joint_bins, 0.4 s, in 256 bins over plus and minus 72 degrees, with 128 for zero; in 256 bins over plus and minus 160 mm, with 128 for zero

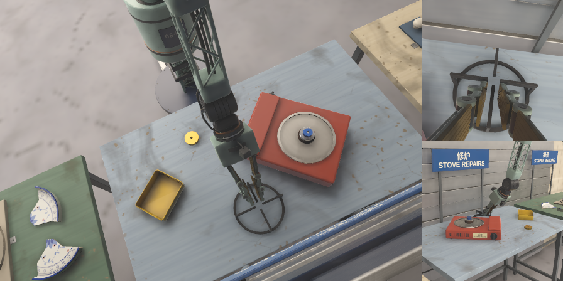R joints 1 51 112 0 -25 0, 967 -14 61, 67 -1 -74, -1 -100 0, 22. Torso joints 149. Camera 1117 -103 943, -41 4 -91, 40 91 -14

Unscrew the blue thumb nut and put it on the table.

128 127 128 128 130 128 32 128
